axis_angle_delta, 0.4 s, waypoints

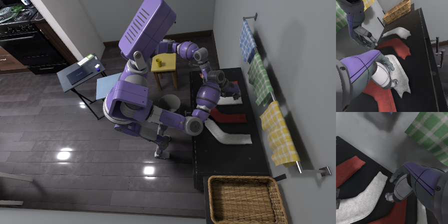R 581 20 903, 0 0 -100, 100 0 0, 37, tips 15 22 124, 21 73 125, 4 75 125, -12 75 122. L 458 152 857, 0 0 -100, -52 86 0, 32, tips 16 -26 123, 21 -71 125, 4 -75 125, -12 -75 122. Base. Camera 338 -596 1750, -14 52 -84, 99 3 -15

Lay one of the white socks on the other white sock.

right position: 6.3 2.3 -5.7; rotation: 0.42 -0.76 0.51 0.3; gripper: 4.0; thumb: 0.0 -0.2 0.1; index: 0.0 0.2 0.1; middle: 0.0 -0.1 0.1
left position: 0.0 0.0 -1.4; rotation: -0.63 -0.72 -0.30 0.1; gripper: 4.0; thumb: 0.0 0.7 0.1; index: 0.0 -0.3 0.1; middle: 0.0 0.1 0.0; ring: 0.0 0.0 0.0
base: 0.0 0.0 0.0
